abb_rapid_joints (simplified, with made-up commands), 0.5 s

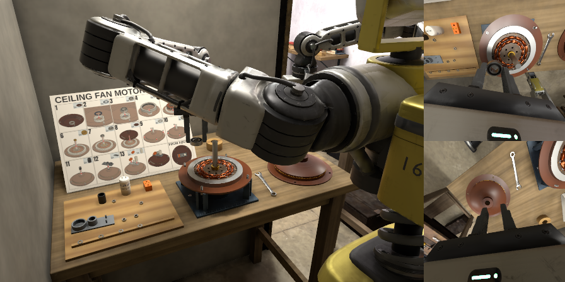R joints 114 40 -113 112 -76 77 -91, 402 -149 208, 1 0 -100, 38 93 0, 28. L joints 111 38 -115 100 -75 76 33, 451 168 190, 0 1 -100, -40 -92 -1, 33. Torso joints 430. Base. Camera -254 493 542, 80 -42 -42, -47 -88 -1
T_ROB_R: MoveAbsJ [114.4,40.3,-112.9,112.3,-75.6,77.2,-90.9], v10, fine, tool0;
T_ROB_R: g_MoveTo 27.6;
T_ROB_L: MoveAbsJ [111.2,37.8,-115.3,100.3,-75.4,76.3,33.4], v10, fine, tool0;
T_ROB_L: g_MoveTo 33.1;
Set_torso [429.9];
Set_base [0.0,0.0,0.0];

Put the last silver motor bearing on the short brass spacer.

T_ROB_L: MoveAbsJ [111.3,30.4,-112.2,99.4,-73.1,77.0,40.0], v150, fine, tool0;
T_ROB_L: g_MoveTo 23.5;
Set_base [0.1,0.0,0.0];
